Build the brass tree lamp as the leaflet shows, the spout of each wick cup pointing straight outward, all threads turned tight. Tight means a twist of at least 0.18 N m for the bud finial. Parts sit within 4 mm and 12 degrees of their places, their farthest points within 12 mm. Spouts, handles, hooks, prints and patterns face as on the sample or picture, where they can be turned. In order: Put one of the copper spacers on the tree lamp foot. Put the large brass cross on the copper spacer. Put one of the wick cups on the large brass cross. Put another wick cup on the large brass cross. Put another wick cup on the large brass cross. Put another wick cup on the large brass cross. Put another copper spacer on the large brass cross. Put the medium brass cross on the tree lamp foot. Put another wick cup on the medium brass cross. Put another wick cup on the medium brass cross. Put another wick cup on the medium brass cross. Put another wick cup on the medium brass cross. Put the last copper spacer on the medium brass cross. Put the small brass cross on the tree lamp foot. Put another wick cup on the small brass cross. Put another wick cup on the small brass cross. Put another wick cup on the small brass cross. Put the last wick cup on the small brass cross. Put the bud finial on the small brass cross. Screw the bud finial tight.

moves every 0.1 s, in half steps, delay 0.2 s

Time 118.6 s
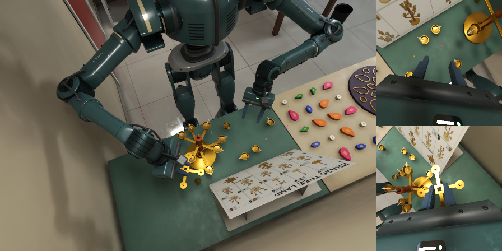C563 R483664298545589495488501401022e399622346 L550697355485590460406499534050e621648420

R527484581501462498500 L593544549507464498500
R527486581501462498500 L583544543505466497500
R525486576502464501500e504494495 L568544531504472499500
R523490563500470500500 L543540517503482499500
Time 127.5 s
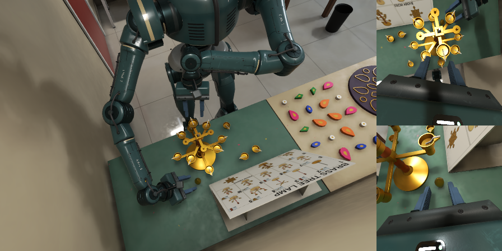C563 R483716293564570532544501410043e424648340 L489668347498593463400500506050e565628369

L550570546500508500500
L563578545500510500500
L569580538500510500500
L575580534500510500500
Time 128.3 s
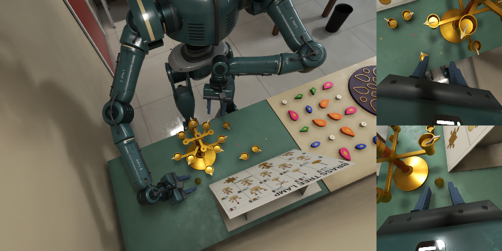C563 R483716293564570532544501410043e424648340 L514698363492593463402500519050e593641383

L549564512503506499500
L528550503
L511534498
L501522496
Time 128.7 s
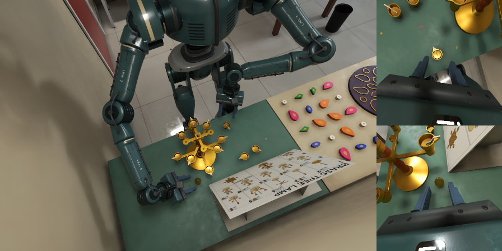C563 R483716293564570532544501410043e424648340 L524711366491593464403500524050e603645392

L499514496
L499508497
L500504500e499496497
L500502500e499494496
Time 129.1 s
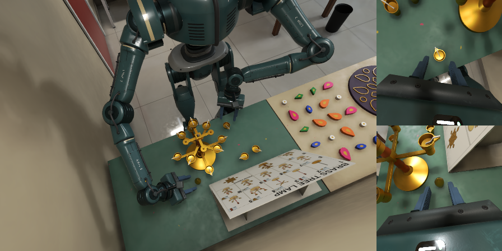C563 R483716293564570532544501410043e424648340 L524715365491593464403500523050e602646393

hold
hold
hold
L497512495
L498524489
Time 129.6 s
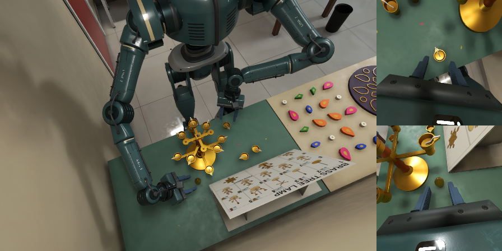C563 R483716293564570532544501410043e424648340 L524715365491593464403500523050e602646392

L496532486
L496532486498502499500
L498530489
L499526489
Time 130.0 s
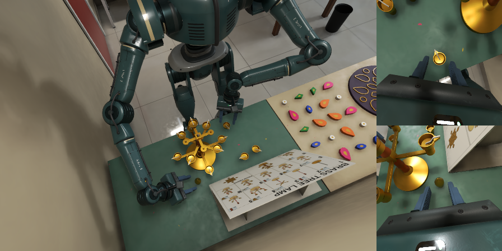C563 R483716293564570532544501410043e424648340 L523721362491593464403500524050e600648392

L499520491
L498514493
L499508496
hold
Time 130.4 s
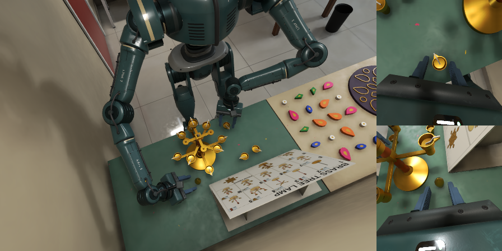C563 R483716293564570532544501410043e424648340 L523725360491593464403500524050e599650392

L500500500
L500500500499500502460
L500500500500500500460
L500500500500500500460
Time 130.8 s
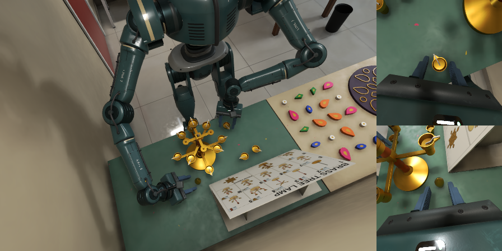C563 R483716293564570532544501410043e424648340 L523726360491593463403500524049e599650393

L498498499500500500460
hold
L500500500
L500496500
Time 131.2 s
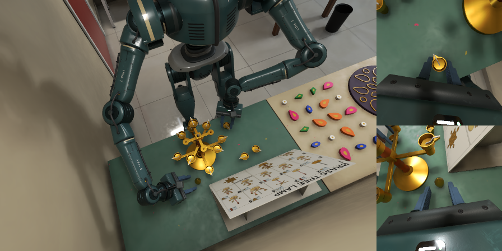C563 R483716293564570532544501410043e424648340 L523726360491593464403500524032e599650393

L499476497
L496452492e505472485
L491424484e503456473
L483404475500502500500
L479394468500504500500
